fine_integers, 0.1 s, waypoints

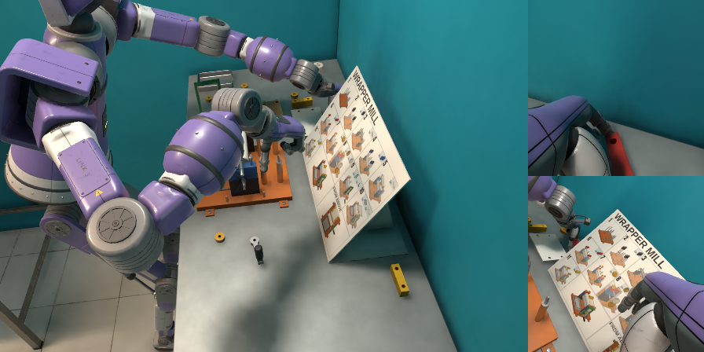R 466 -180 232, 0 0 -100, 86 50 0, 61, tips 15 -6 125, 15 99 126, 6 43 74, -10 40 66. L 694 212 18, 22 -22 -95, -69 -73 0, 48, tips 15 -4 125, 15 -90 125, 6 -44 68, -10 -41 60. Base. Camera 408 -871 878, 1 70 -71, 99 -9 -7
46577,-18027,23194,15628,27222,66,6148,1529,-555,12451,1512,9854,12562,599,4332,7428,-1022,4040,6562,69398,21164,1789,27799,-11013,4414,4826,1484,-373,12462,1509,-9031,12547,602,-4367,6803,-973,-4069,5999,0,0,0

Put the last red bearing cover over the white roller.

46559,-17966,23227,15689,27174,53,6126,1531,-505,12453,1509,9852,12570,600,4333,7439,-1024,4039,6572,68787,20567,4484,27798,-11014,4416,3369,1617,-3329,12204,1728,-5953,12248,602,-4367,6544,-974,-4120,5740,30,-15,-8
